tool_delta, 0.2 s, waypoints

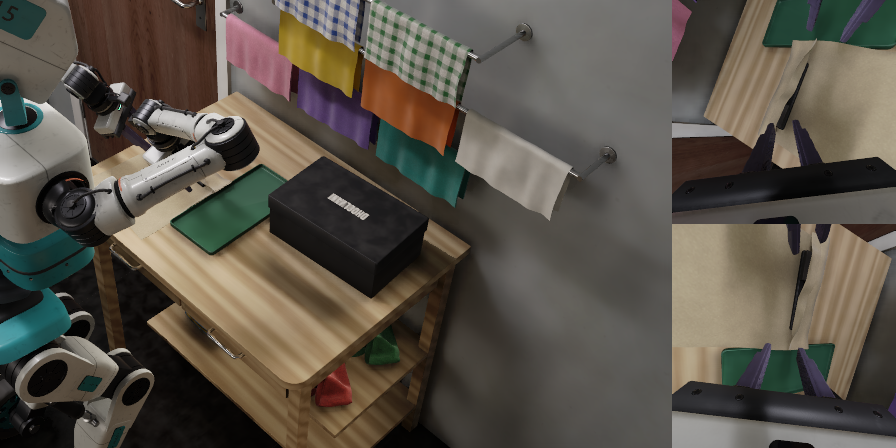R -243 1400 1576, 29 91 30, 63 -42 65, 48. L -367 1411 1716, 52 82 23, -20 37 -91, 33. Base. Camera 1480, 5 70 72, 100 -7 0

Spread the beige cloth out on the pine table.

R488499500507500500510 L502497499494505483500 B500500500
